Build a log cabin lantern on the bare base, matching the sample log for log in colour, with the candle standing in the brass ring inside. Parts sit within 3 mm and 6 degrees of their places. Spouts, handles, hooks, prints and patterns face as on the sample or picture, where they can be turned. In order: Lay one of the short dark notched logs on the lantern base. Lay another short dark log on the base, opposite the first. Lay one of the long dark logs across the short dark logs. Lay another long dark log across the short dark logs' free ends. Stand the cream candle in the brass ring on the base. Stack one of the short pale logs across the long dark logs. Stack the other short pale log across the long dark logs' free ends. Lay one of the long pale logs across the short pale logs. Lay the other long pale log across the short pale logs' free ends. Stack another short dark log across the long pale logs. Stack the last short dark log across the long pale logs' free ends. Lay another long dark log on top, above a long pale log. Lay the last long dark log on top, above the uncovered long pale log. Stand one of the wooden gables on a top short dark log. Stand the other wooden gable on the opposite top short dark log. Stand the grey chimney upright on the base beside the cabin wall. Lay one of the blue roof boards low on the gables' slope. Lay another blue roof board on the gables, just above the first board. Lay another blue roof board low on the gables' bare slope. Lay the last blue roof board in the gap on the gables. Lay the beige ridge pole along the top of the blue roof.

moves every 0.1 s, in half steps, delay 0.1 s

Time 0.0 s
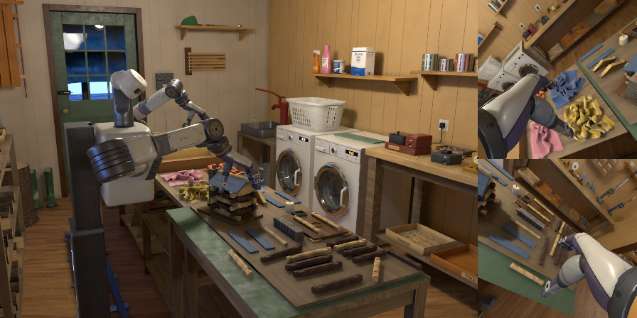C513 R500599586500600500590500543096t515488623i521606624m504606625r487607622l472604602e420560516 L450581762500600500409500458096t515512623i521394624m504394625r487393622l472396602e362572784

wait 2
Ri501500500r500489501l500498501
Ri502500500m501500500r500458494l502476507
Rm502500500r502436467l506446496
Rm502500500r503448447l507438468
Ri501500500r502475456l504461454
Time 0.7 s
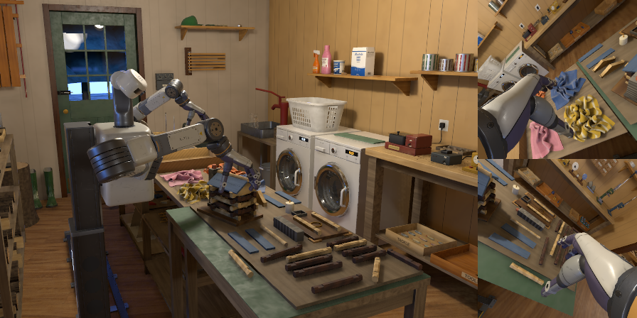C513 R500599586500600500590500543096t515488623i523605624m505606625r488564615l474578609e420560516 L450581762500600500409500458096t515512623i521394624m504394625r487393622l472396602e362572784

Rl502488462
hold
Rt500501500i500499500m500499500r500501495l501501494
Rt500512501i500485501m500488500 L501496511
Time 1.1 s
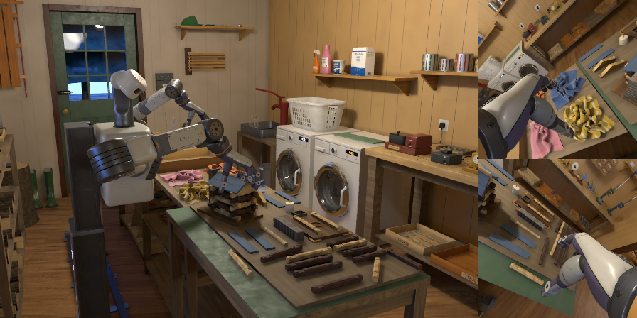C513 R500599586500600500590500543096t515488623i524605624m506606625r490539571l479539562e420560516 L450581762500600500409500458096t515512623i521394624m504394625r487393622l472396602e362572784

Ri500485501l500500499 L501492527
Rt500515501i500487500m500488500 L504486547
Rt500513500i500489500m500488500 L503482563
Rt500513500i500488500m500488500 L505480566
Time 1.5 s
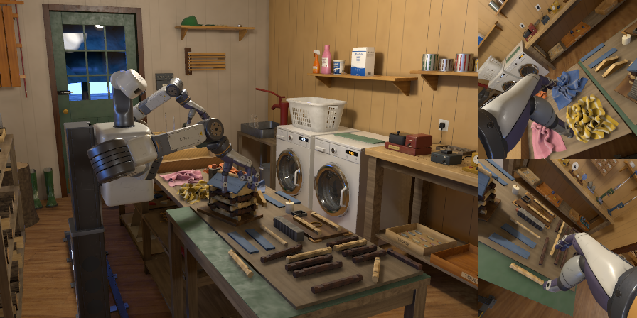C513 R500599585500600500590500543077t515500624i524590625m506594625r490540567l479539560e420560516 L450579767500600500409500458096t515512623i521394624m504394625r487393622l472396602e361573784

Rt500513500i500488500m500488500 L503484557
Rt500512500i500488500m500488500 L501490534
Rt500510500i500490500m500488500
Rt500509500i500495500m500489500 L499498502
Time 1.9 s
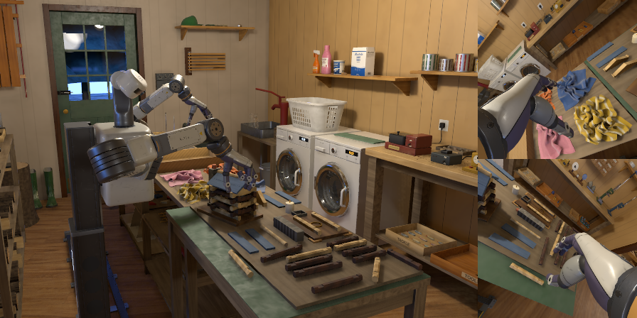C513 R500599586500600500590500543047t515516624i524576625m506580625r490540567l479539560e420560516 L451576779500600499409500458096t515512623i521394624m504394625r487393622l472396602e361573784

Rt500502500i500496500m500495500
Rt500503500m500497500
Rt500503499i500497499m500498499r500500499 B500499501
Rt500500499i500499500m500499500 B500491507
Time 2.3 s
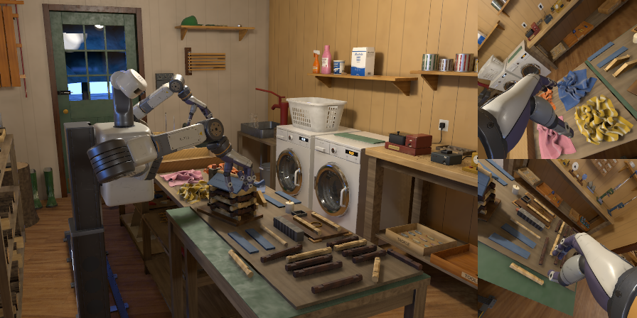C513 R500599586500600500590500543032t515523624i524569625m506570625r490540567l479539560e420560516 L451576779500600500409500458096t515512623i521394624m504394625r487393622l472396602e361573784

Rt500506499i500497499m500496499l500500499 B500478519
Rt500499500i500501500m501500500l501500500 B500463531
Rt500505500i500499500m500498500l500500499 B499451540
Rt500498501i500502501m500502501l500500501 B497444545
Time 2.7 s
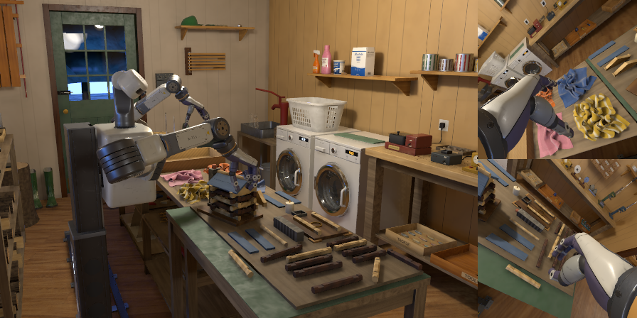C513 R506599585500600499588500547025t515527624i524567625m506567625r490540566l479539559e431560510 L447576776500600499412500453096t515512623i521394624m504394625r487393622l472396602e357573775

B495442548
B493444546
B493452540
B493462533
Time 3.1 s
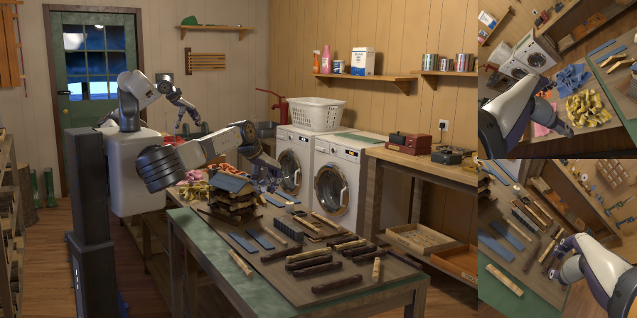C513 R523599578500600500581500559028t515525624i524568626m506569626r490540566l478539560e458560495 L438576759500600500419500441096t515512623i521394624m504394625r487393622l472396602e348573747

L501502504 B494476522
B497489510
hold
hold
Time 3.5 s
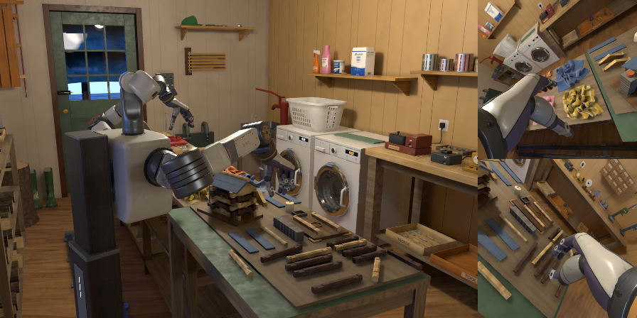C513 R530599576500600500576500565029t515525624i524569626m506569626r490540566l478539560e471560489 L433575750500600500424500435096t515512623i521394624m504394625r487393622l472396602e344573732

hold
hold
hold
hold
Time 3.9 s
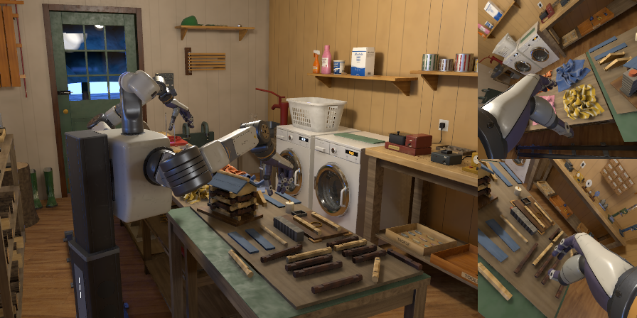C513 R529599577500600500576500565029t515525624i524569626m506569626r490540566l478539560e471560489 L432576751500600500424500436096t515512623i521394624m504394625r487393622l472396602e344573733

hold
hold
R510508507501494498500
R525518515499486498500
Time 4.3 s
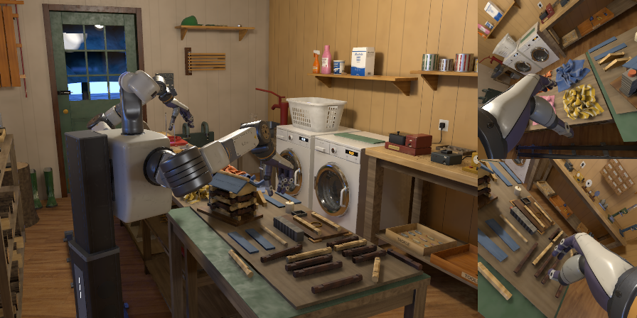C513 R529599577500600500576500565029t515525624i524568626m506569626r490540566l478539560e471560489 L432576751500600500424500436096t515512623i521394624m504394625r487393622l472396602e344573733

R541532526499476498500
R553540533499470496500
R562546540500464494500
R565548543498460491500
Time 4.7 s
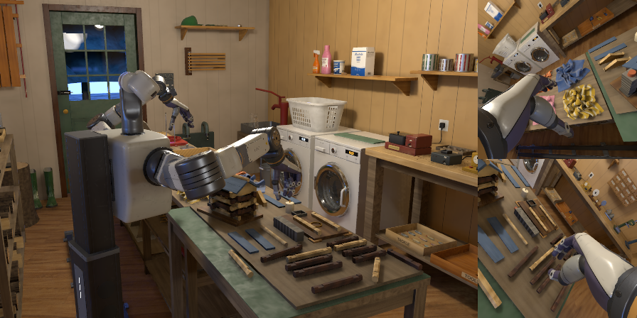C513 R537605582502600499566499575029t515525624i524569626m506569626r490540566l478539560e480563491 L432576751500600500424500436096t515512623i521394624m504394625r487393622l472396602e344573733

R565550543498460491500
R565552543498460491500
R567550543500462492500
R567550543500462492500
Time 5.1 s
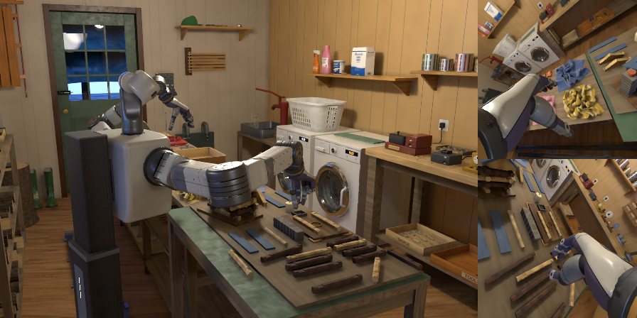C513 R551615591508600500541497591029t515525624i524569626m506569626r490540566l478539560e497571498 L432576751500600500424500436096t515512623i521394624m504394625r487393622l472396602e344573733

R567550543498460491500
R565550543498460493500
R565550543498460493500
R565548543498460491500
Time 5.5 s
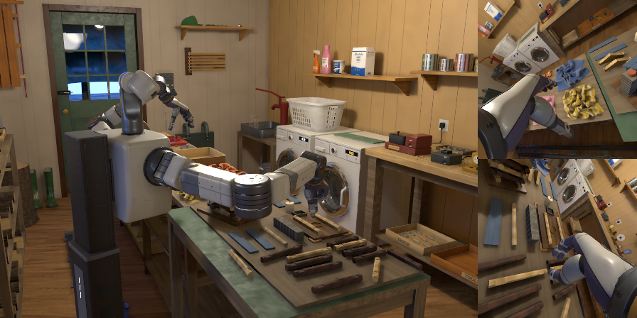C513 R565626600512599502514496599029t515525624i524569626m506569626r490540566l478539560e511582508 L432576751500600500424500436096t515512623i521394624m504394625r487393622l472396602e344573733

R567548543498460491500
R567550543500460492500
R567552541500460492500e546546588
R567552541498460491500e542536595
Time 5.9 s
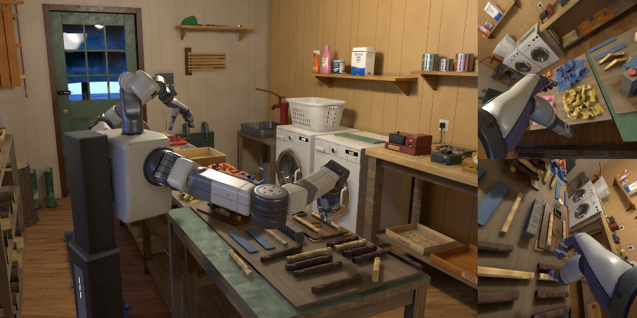C513 R579636609516599505485497599029t515525624i524569626m506569626r490540566l478539560e522594524 L432576751500600500424500436096t515512623i521394624m504394625r487393622l472396602e344573733

R564552540498462491500
R558552537498466491500
R541548524498476493500
R523540513499486496500
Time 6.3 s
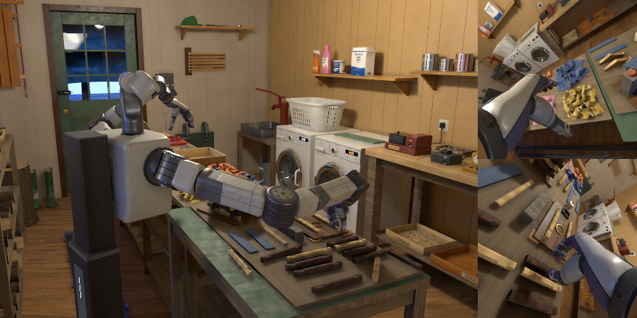C513 R592647617519598510459499591029t515525624i524569626m506569626r490540566l478539560e530601545 L432576751500600500424500436096t515512623i521394624m504394625r487393622l472396602e344573733

R510524503
R504510501
hold
hold
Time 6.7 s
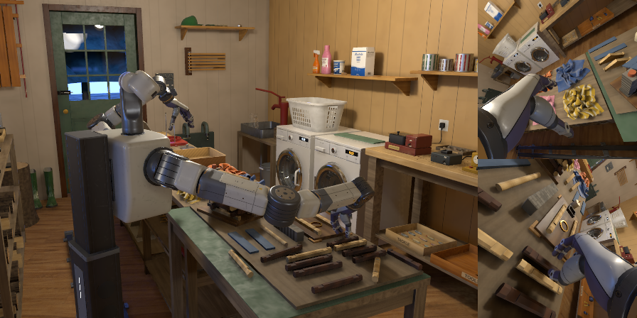C513 R595652619520597511453500588029t515525624i524569626m506569626r490540566l478539560e532603552 L432576751500600500424500436096t515512623i521394624m504394625r487393622l472396602e344573733

hold
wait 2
R499510498t500504499i500498499m500498499l501500500
R497520497t501514497i499493499m500493498r500500498l501500498
R496524499t500505499i500497499m500497499r500501500l500500499
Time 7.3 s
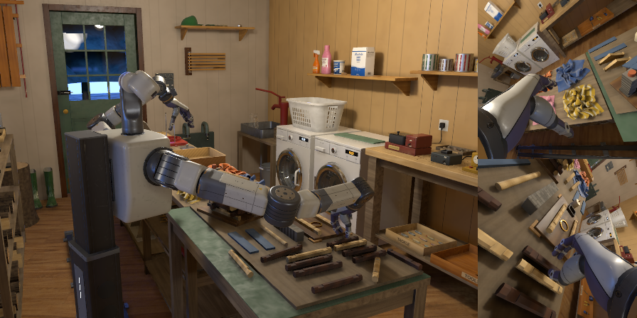C513 R595653619520597511454500589028t515525624i524568625m506569626r490540566l478539560e532603551 L432576751500600500424500436096t515512623i521394624m504394625r487393622l472396602e344573733

R498518499t501513497i499493499m500493498r500501498l500500498
R500514500t500499500i500499500m500499500r500500501l500500501
R500512500t501509498i500495499m500495499r500500499l500500499
Rt500497502i501501501m500501501r500500501l500500501
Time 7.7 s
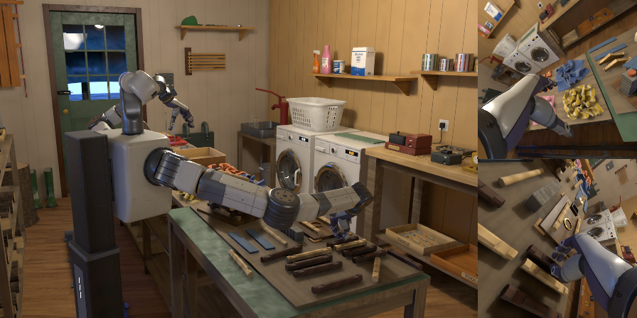C513 R594657619520597511454500589009t516537622i523561624m506562624r490541564l479539558e531605551 L432576751500600500424500436096t515512623i521394624m504394625r487393622l472396602e344573733

Rt499492502i501503501m500502501r500500501
R500502500498500501500t499490503
Rt499492502m500502501
R499500502500500500500t500498500
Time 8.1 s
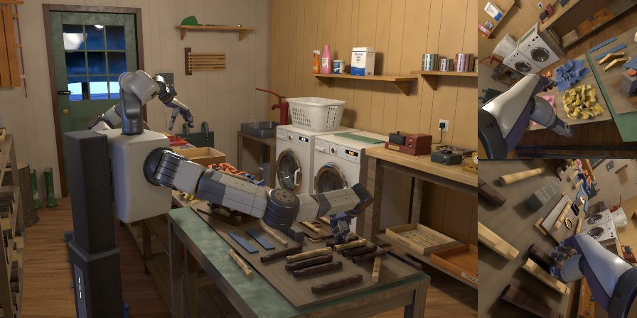C513 R594658619520597510454500589018t515531624i524564625m506563625r490540566l478539559e531605552 L432576751500600500424500436096t515512623i521394624m504394625r487393622l472396602e344573733

hold
Rt500502499
Rt500506500i500495500m500495500
Rt500505500
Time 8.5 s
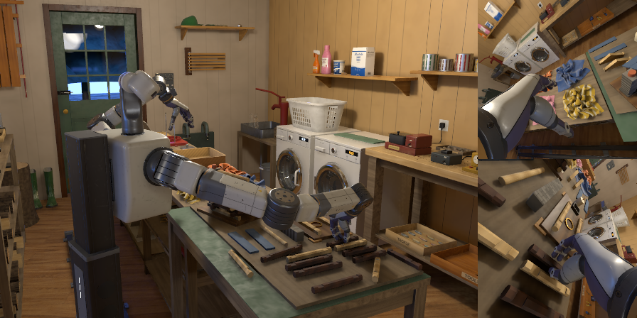C513 R594658619520597510454500589020t515529624i524564625m506564625r490540566l478539559e531605552 L432576751500600500424500436096t515512623i521394624m504394625r487393622l472396602e344573733

Ri500495500m500495500
Rt500499500i500499500m500495500
Rt500499500m500495500
Rm500497500
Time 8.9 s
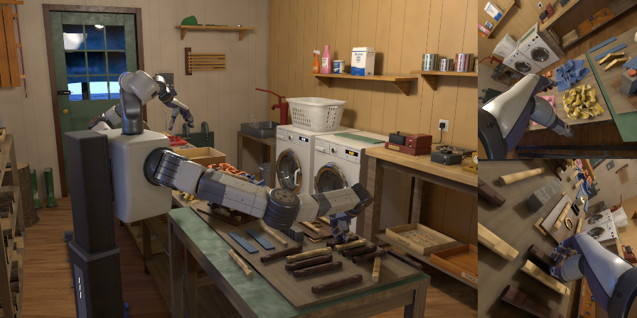C513 R594658619520597510454500589012t515532624i524561626m506558625r490540566l478539559e531605552 L432576751500600500424500436096t515512623i521394624m504394625r487393622l472396602e344573733

Rt501506499i499497499m500500499
Rt501510498i499495499m500499499r500500498l501500498
R499502502r500500497
R498500508t501507498m500497499l501500497
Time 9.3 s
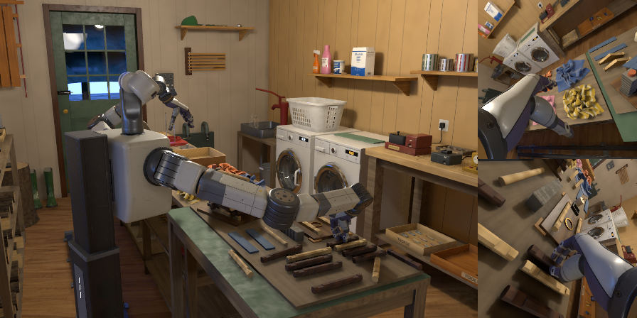C513 R594658619520597510454500589010t515533624i524560625m506557625r490540565l478539559e531605552 L432576751500600500424500436096t515512623i521394624m504394625r487393622l472396602e344573733

R496502513i499495498m500496498r500500497
R494502515l500500498
R494504513r500501498l500501498
Ri500498500r500501498
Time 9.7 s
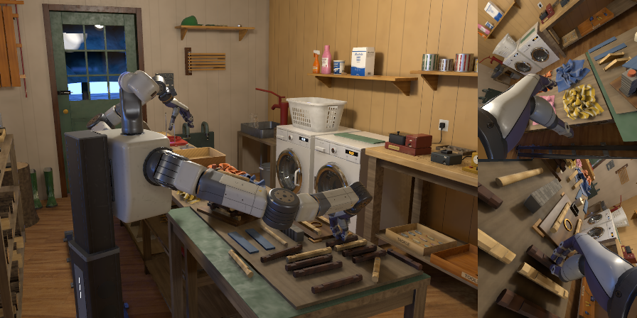C513 R593657621520597510454500589005t515536623i523556624m506555624r490540562l479539556e531605552 L432576751500600500424500436096t515512623i521394624m504394625r487393622l472396602e344573733

hold
hold
hold
R502502501
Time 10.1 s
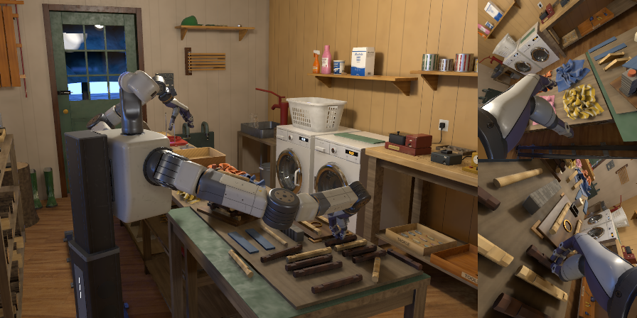C513 R593657622520597510454500589001t515539623i523555625m506554624r490541560l479540555e531606552 L432576751500600500424500436096t515512623i521394624m504394625r487393622l472396602e344573733

hold
Ri500498499
R500502500
Rt500501500i500499500
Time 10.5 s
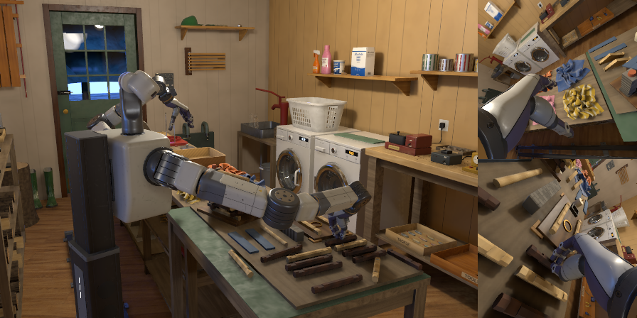C513 R593657622520597510454500589001t515539623i523555625m506554624r490541560l479540554e531605552 L432576751500600500424500436096t515512623i521394624m504394625r487393622l472396602e344573733

Rt500501500i500500501
Rt500498500i500502500m500502500
Rt500496500i500504500m500504500
Rt500490501i501510500m500511501r500500501l500500501
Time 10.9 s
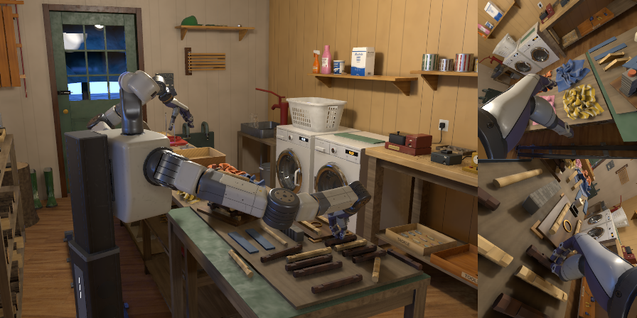C513 R593657622520597510454500589002t515538623i524556625m506555624r490541560l479540554e531605552 L432576751500600500424500436096t515512623i521394624m504394625r487393622l472396602e344573733

Rt500485501i500514500m500512501r500500502l500499502
Rt500489501i500510500m500510501r500498503l500499504
Rt500495501i500504500r500499503l501499503
Rl500500502
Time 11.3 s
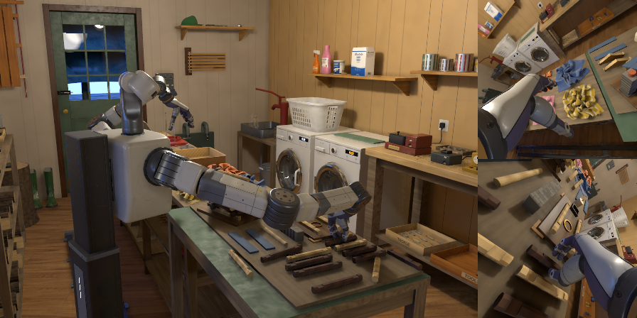C513 R593657622520597510454500589028t515525624i524569625m506567625r490540563l478539557e531606552 L432576751500600500424500436096t515512623i521394624m504394625r487393622l472396602e344573733

Rr500500502l500500502
Rr500500502
Rm500501500
R500504500
R499518502
R499524502502500501500t500499500
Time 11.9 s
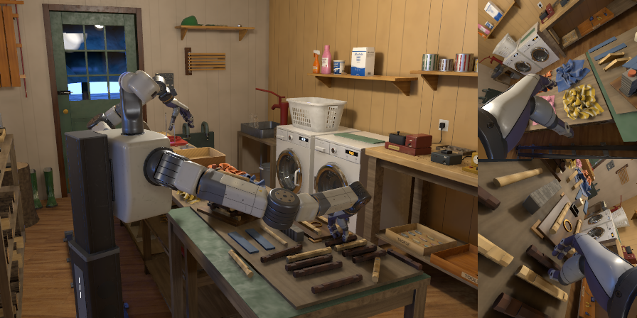C513 R593658622520597510454500589028t515525624i524568625m506569625r490540566l478539560e531606552 L432576751500600500424500436096t515512623i521394624m504394625r487393622l472396602e344573733

R500516500
hold
R501504498
R500504500
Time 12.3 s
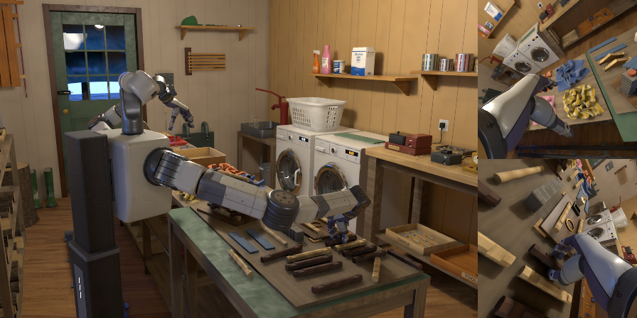C513 R593660622520597511454499589029t515525624i524568625m506569625r490540566l478539560e531607553 L432576751500600500424500436096t515512623i521394624m504394625r487393622l472396602e344573733

R500502500i500501501
R500488500
R500468500
R500444500501508498500
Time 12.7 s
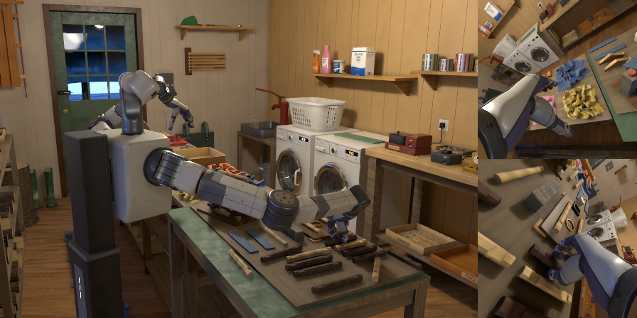C513 R593660622519597511454499589030t515524624i524569626m506569625r490540566l478539560e531607553 L432576751500600500424500436096t515512623i521394624m504394625r487393622l472396602e344573733

R500430500503518497500
R501438498505528497500
R501458498507534496500
R501478498507538496500i500499499
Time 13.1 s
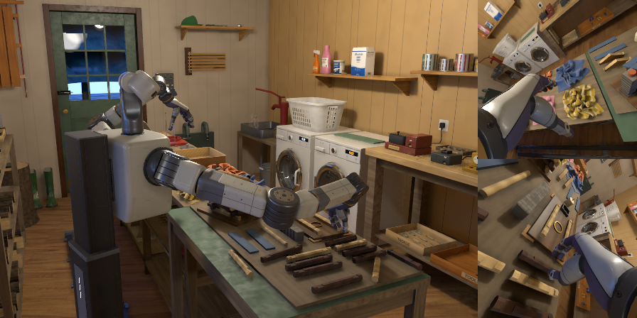C513 R593647622522597510464498593030t515524624i524570626m506569625r490540566l478539560e530603547 L432576751500600500424500436096t515512623i521394624m504394625r487393622l472396602e344573733

R501488498507538496500
R500494500507538496500e484486454
R498496499508538494500
R499498498510538494500
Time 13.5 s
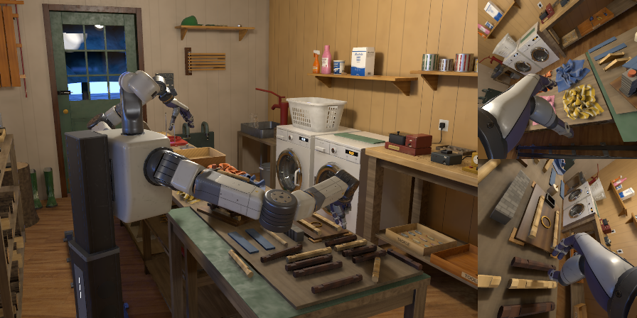C513 R593644622528596508490494599029t515524624i524568625m506569625r490540566l478539560e528601537 L432576751500600500424500436096t515512623i521394624m504394625r487393622l472396602e344573733

R501500498509540496500
R501502498507540496500
R500500500507538496500
R500500500507538496500
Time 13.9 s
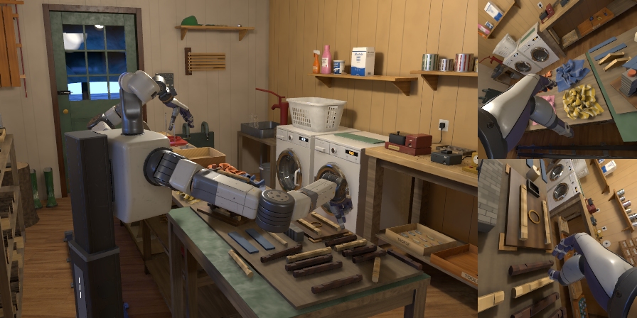C513 R594644621533594505518488598029t515524624i524568625m506569625r490540566l478539560e525599531 L432576751500600500424500436096t515512623i521394624m504394625r487393622l472396602e344573733

R500500500507538496500
R500500500507538496500
R501500498507540496500
R500500500507540496500
